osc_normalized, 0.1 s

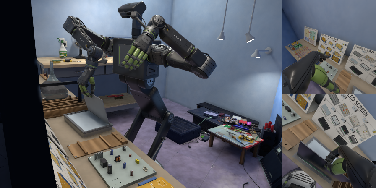R 406 38 172, -31 5 -95, 95 -8 -31, 0, tips 16 40 124, 25 54 125, 8 52 125, -10 43 56, -22 42 51. L 439 329 387, 35 -42 -84, -76 -65 1, 96, tips 15 12 123, 21 -106 124, 4 -106 125, -13 -107 122, -28 -104 102. Base. Camera 1064 946 513, -73 -62 -29, -66 75 5

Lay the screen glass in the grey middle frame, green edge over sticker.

[-0.001, 0.001, -0.014, 0.001, 0.006, -0.002, 1.00, 0.000, 0.000, 0.000, 0.000, 0.000, 0.000, 0.000, 0.000, 0.000, 0.000, 0.000, 0.000, 0.000, 0.000, 0.000, 0.000, 0.000, 0.000, 0.000, 0.000, 0.000, -1.00, 0.000, 0.000, 0.000, 0.000, 0.000, 0.000, 0.000, 0.000, 0.000, 0.000, 0.000, 0.000, 0.000, 0.000, 0.000, 0.000, 0.000, 0.000]
